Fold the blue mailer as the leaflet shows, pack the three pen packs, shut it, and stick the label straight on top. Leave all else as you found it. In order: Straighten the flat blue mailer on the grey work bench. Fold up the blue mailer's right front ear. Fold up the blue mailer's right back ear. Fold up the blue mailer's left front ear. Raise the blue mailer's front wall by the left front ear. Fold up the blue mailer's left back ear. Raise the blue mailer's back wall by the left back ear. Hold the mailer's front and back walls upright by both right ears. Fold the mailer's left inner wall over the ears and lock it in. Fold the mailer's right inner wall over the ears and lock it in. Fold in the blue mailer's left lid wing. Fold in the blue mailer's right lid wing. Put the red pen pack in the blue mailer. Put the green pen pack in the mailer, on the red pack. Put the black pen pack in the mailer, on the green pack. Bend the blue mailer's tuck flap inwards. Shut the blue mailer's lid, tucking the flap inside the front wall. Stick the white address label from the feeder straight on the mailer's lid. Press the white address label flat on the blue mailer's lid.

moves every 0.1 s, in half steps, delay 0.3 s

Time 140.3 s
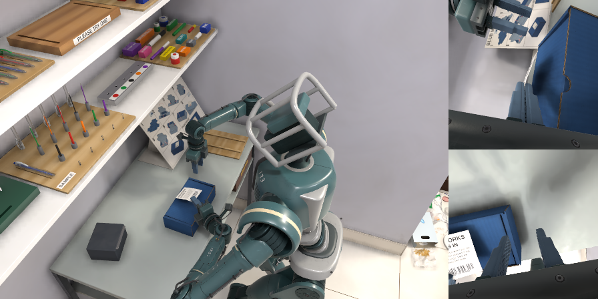C543 R467777521500600500538500593040e525728566 L464779483446509584510599496000e466760368

R498500494
R484504465 L502506499
R469506433 L502512499500502500500
R462510414 L503516501e499500503
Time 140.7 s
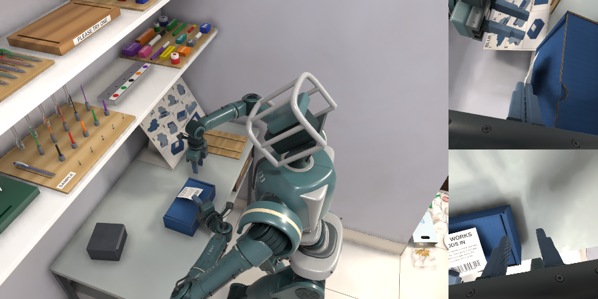C543 R467777520500600500538500593040e524728566 L464779483447509584510599496000e466760368

R461512412500502500500 L504514500
R464522418
R468530424
R482532453
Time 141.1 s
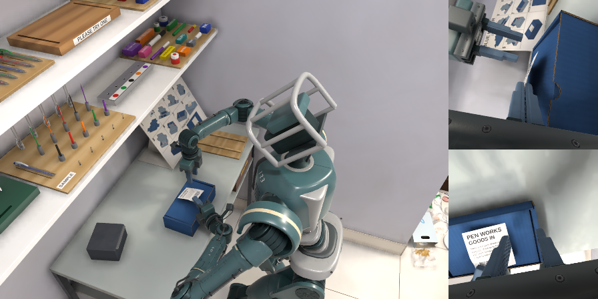C543 R458779502500600500538500592040e512730555 L465782483447509585510599496000e467760368

R493528483e493510488
R500526500e500502500
R500522500e503506501
R501512502
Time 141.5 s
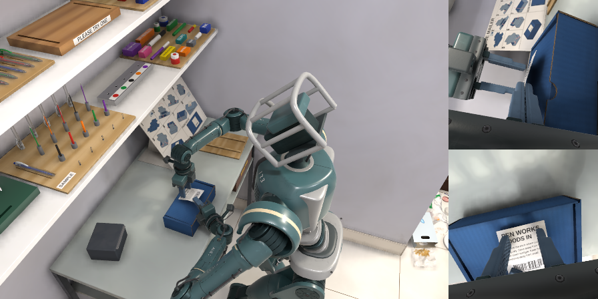C543 R454785494500600500538500592040e506733547 L465782483447509585510599496000e467760368

R501508502 L500500500
hold
hold
R501508502501500502500 L500496500500500500510
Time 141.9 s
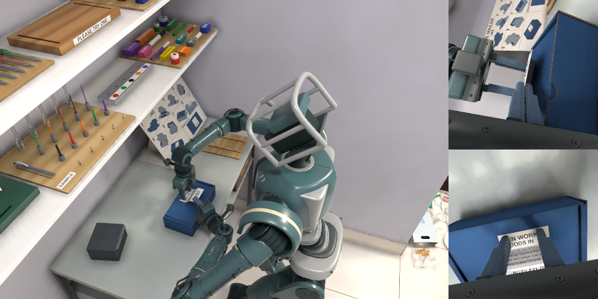C543 R454787494500600500538500592041e506733547 L465782483447509584510599496000e467760368

R501508502501500504500 L502494495500500500509
R501508502502500506500 L515492473
R500508500502500506500 L525492447
R500508500502500506500 L521486434
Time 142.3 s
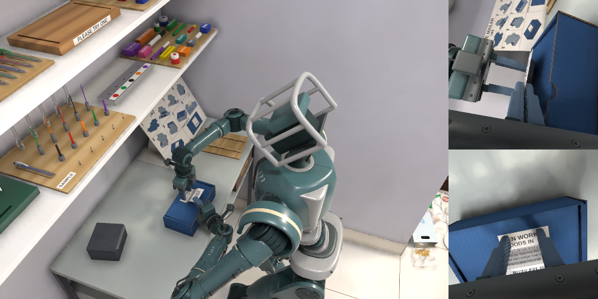C543 R454787494498600501538500592040e506733547 L465782483447509585510599496010e467760368

R501508502500500506500 L507480431500500500532
R501508502500500506500 L492480430e518448426
R501506502502500506500 L480480433e522442429
R501498502 L468480435e527436427
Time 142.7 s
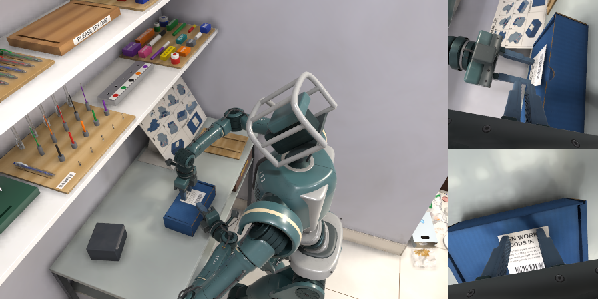C543 R454787494493600503538500592041e506733548 L469779469447509584510599496008e471755355

R504488500497500497500 L463480437501502502500e534436438
R519488493494500490500 L461480438
R532494488493500483500 L461480438
R523506489494498485500 L462482440
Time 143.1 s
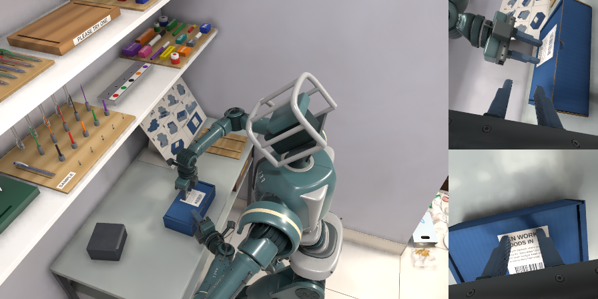C543 R455786494492600503539500592040e507733549 L463775455447509585510599495040e477742340

R509512496 L463484444
R502514499 L477490464
R500514500501500504500 L492496486
R500510500505500513500
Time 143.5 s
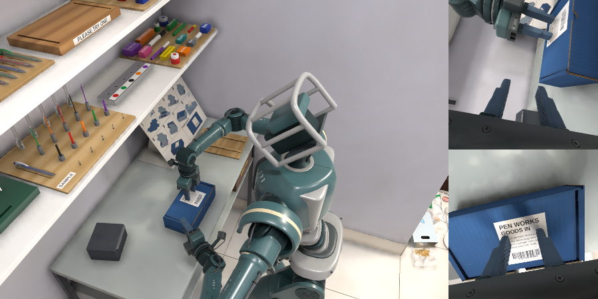C543 R459787492501600499538500593040e507734548 L455771442448509585510599495040e487729329

R500508500507500519500
R500498500
R502488499
R517488493495500491500
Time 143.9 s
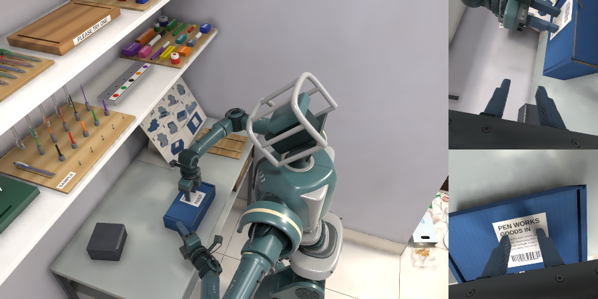C543 R459787492492600504538500593041e508734549 L454770440448509585510599495040e488728328

R534494487493500483500
R526506490494500485500
R509510496497500493500
R500514500
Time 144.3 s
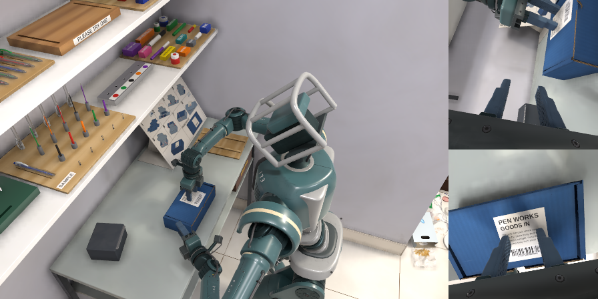C543 R463786490498600501538500593040e508734549 L454770440448509585510599495040e488728328

R500514500501500504500
R500510500505500513500e505496509
R500508500507500519500
R500498500
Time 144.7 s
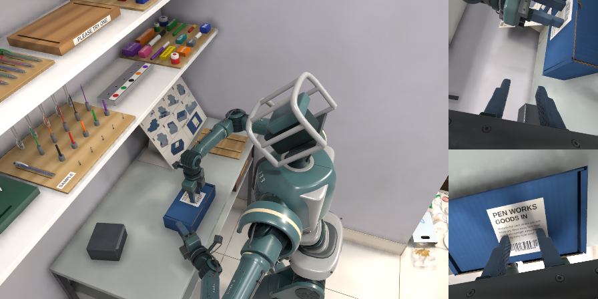C543 R464788490500600500538500593041e508735549 L454770440448509585510599495040e488728328

R504488499
R519486493495500491500
R532494488492500484500
R524506491494500485500
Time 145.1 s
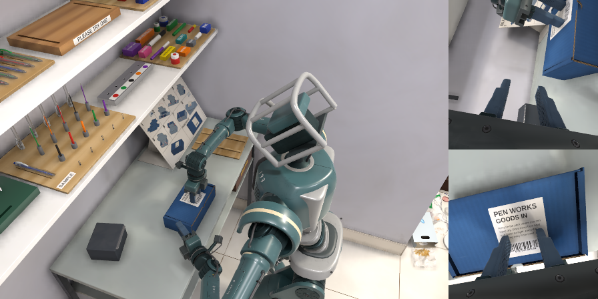C543 R464787490492600504538500593040e508734550 L454771440448509585510599495040e488728328

R509512496497500493500
R501514497
R500514500501500504500
R500510500505500513500
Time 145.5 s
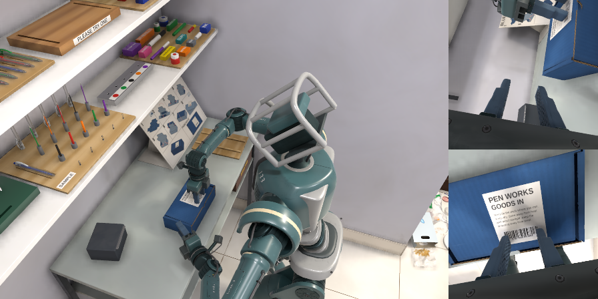C543 R469787488501600499538500593040e509735550 L454770440448509585510599495040e488728328

R500510500507500519500
R500508500505500513500
R500510500500500506500
hold
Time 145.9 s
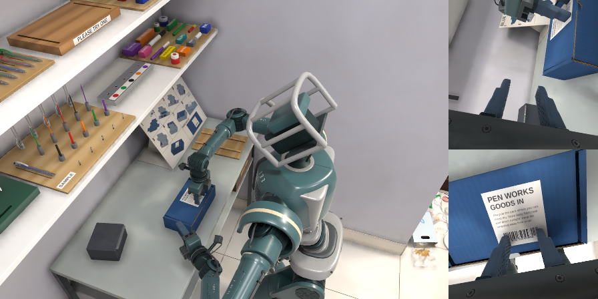C543 R469788488492600504538500593041e509735551 L454770440447509585510599495040e488728328

hold
R506482515498500494519
R514458535496500491500
R521452558
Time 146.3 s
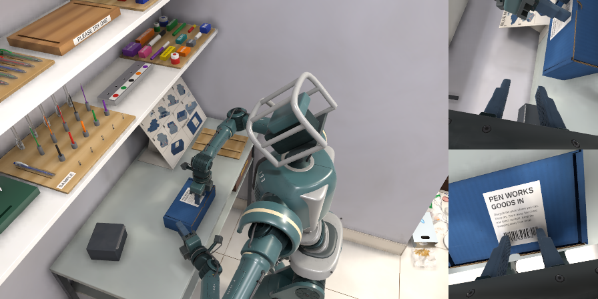C543 R469788488490599504538500593041e509735551 L454770440447509585510599495040e488728328

R529464575499500496500e552474557
R529474581498500494500e562474560
R530476583
R532476582499500496500
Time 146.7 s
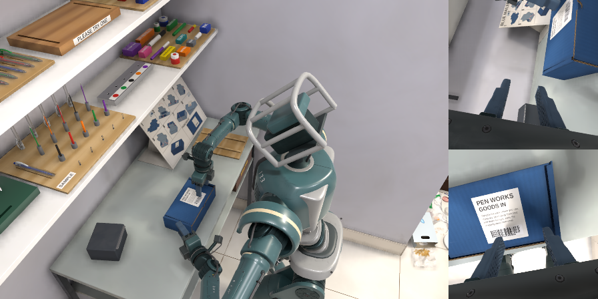C543 R474779501495600502538500593060e517731560 L454770440448509585510599495040e488728328

R533476584499500496500
R532476582499500496500
R530476576500500496500
R519486548
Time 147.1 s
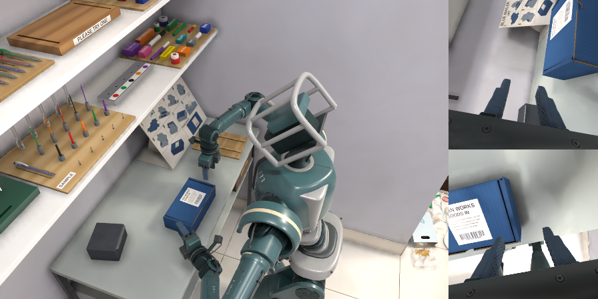C543 R481774519498600500538501593060e532727571 L454770440448509585510599495040e488728328

R506496515499500498500
hold
hold
hold
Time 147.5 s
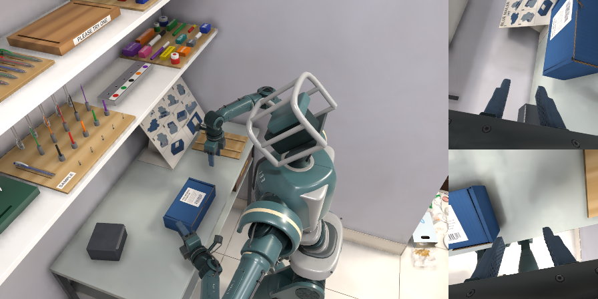C543 R485771527500600500538500593060e541725575 L454770440448509585510599495040e488728328

hold
hold
hold
hold
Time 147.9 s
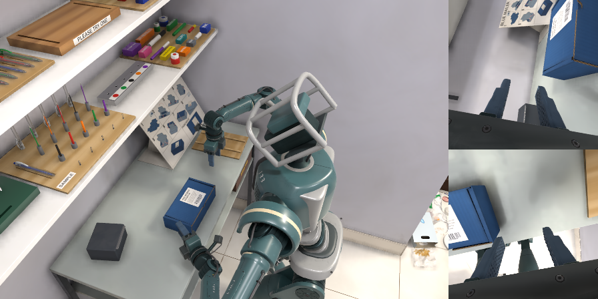C543 R485771527500600500538500593060e541725575 L454770440448509585510599495040e488728328

hold
hold
hold
hold
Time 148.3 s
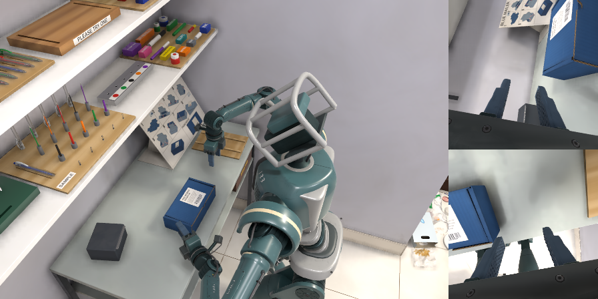C543 R485771527500600500538500592060e541725575 L454770440448509585510599495040e488728328

done
